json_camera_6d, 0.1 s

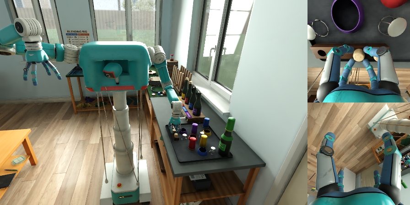R -515 -115 772, -2 90 44, 99 -5 14, 126, tips 0 -73 123, 72 0 123, 0 72 123, -72 0 123. L 157 214 1274, -3 89 45, 80 29 -52, 34, tips 0 25 123, 24 0 123, 0 -23 123, -24 0 123. Base. Camera 793, 2 -90 -44
{"right": {"position": [-0.515, -0.115, 0.772], "rotation": [-0.144, -0.438, 0.887, 0.989, -0.048, 0.137], "gripper": 0.126, "thumb": [0.000, -0.073, 0.123], "index": [0.072, 0.000, 0.123], "middle": [0.000, 0.072, 0.123], "ring": [-0.072, 0.000, 0.123]}, "left": {"position": [0.157, 0.214, 1.274], "rotation": [0.596, -0.350, 0.723, 0.803, 0.288, -0.522], "gripper": 0.034, "thumb": [0.000, 0.025, 0.123], "index": [0.024, 0.000, 0.123], "middle": [0.000, -0.023, 0.123], "ring": [-0.024, 0.000, 0.123]}, "base": [0.000, 0.000, 0.000]}

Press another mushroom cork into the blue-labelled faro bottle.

{"right": {"position": [-0.515, -0.115, 0.772], "rotation": [-0.144, -0.437, 0.888, 0.989, -0.048, 0.137], "gripper": 0.126, "thumb": [0.000, -0.073, 0.123], "index": [0.072, 0.000, 0.123], "middle": [0.000, 0.072, 0.123], "ring": [-0.072, 0.000, 0.123]}, "left": {"position": [0.157, 0.214, 1.274], "rotation": [0.595, -0.351, 0.723, 0.803, 0.288, -0.522], "gripper": 0.000, "thumb": [0.000, 0.006, 0.114], "index": [-0.001, 0.000, 0.110], "middle": [0.000, 0.002, 0.109], "ring": [0.001, 0.000, 0.110]}, "base": [0.000, 0.000, 0.000]}
